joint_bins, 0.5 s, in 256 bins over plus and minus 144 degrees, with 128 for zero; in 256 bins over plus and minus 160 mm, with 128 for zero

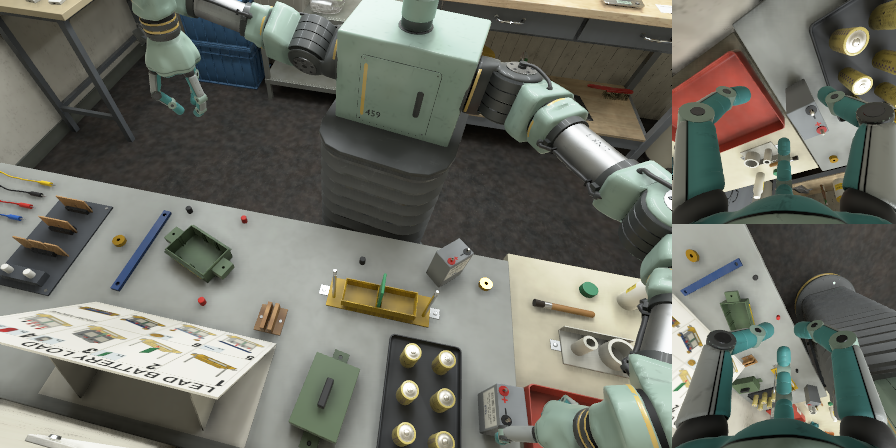R joints 154 77 -119 126 -114 140 42, 290 -386 298, 0 0 -100, -70 71 0, 27, tips 0 -22 146, 19 11 147, -19 10 146. L joints 100 43 -105 59 -113 106 -97, 603 406 138, 0 0 -100, 22 -98 0, 84, tips 0 50 147, 43 -25 147, -44 -25 146. Torso joints 368. Base. Camera 762 124 776, -54 -20 -82, -38 92 2

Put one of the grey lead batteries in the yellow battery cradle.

128 128 128 128 128 128 128 49 128 128 128 128 128 128 128 128 128 131 134 128 143 126 129 136 153 128 128 128 128 128 128 128 128 128 128 128 128 128
